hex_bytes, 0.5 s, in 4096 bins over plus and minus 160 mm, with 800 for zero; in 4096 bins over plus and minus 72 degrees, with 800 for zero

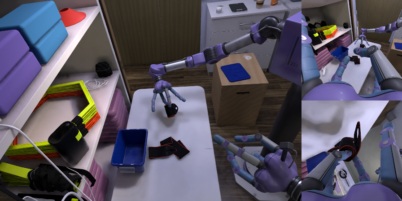R -26 997 964, 26 55 -80, 34 -82 -45, 4, tips 0 -12 181, 123 0 175, 0 12 181, -116 0 177. L 192 606 368, -53 19 82, 60 -60 53, 24, tips 0 22 179, 146 0 157, 0 -22 179, -146 0 157. Camera 1140, -10 69 71, 99 15 0

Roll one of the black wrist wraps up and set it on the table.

7F276183B9318CE37CFFF800800800800800800800800800800800800800800800800800800E0A800800800800800800800800800800800800
